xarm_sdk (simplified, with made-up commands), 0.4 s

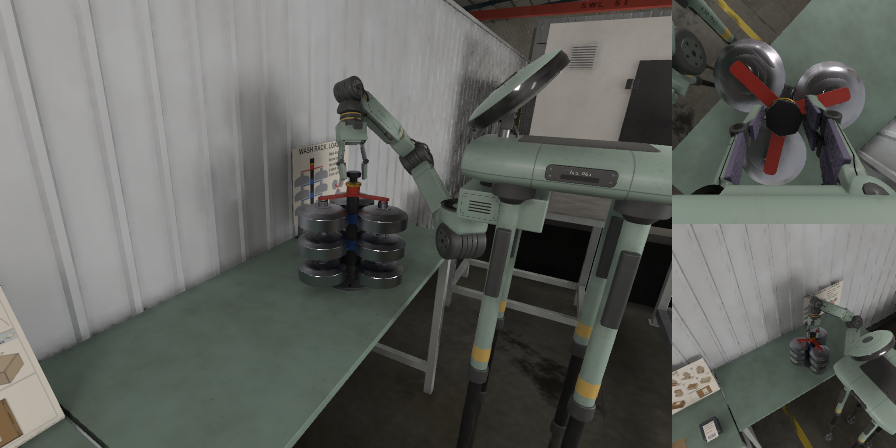R 532 99 343, -24 25 -94, 72 70 0, 51. Base. Camera 18 1050 568, 49 -81 -33, -85 -52 2
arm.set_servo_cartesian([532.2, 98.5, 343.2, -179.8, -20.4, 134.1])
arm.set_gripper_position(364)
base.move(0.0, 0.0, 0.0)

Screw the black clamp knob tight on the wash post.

arm.set_servo_cartesian([532.0, 98.6, 343.3, -180.1, -20.2, 101.2])
arm.set_gripper_position(246)
base.move(0.0, -0.1, 0.0)
